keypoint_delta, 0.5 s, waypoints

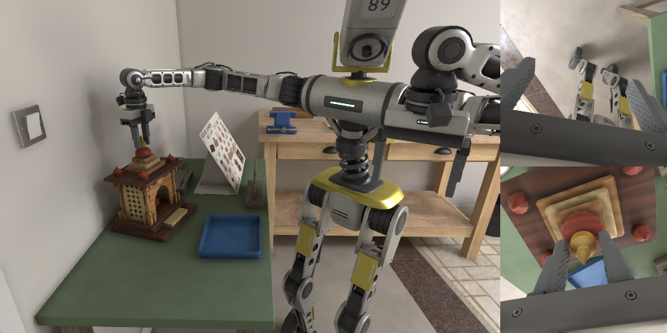R -361 335 1002, 1 100 1, 39 -1 92, 34. L 273 229 482, 0 100 0, -84 0 54, 102. Base. Camera 633, 0 39 92, 100 0 0

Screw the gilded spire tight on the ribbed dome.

R501500500557500513439501489 L500500500 B500500500
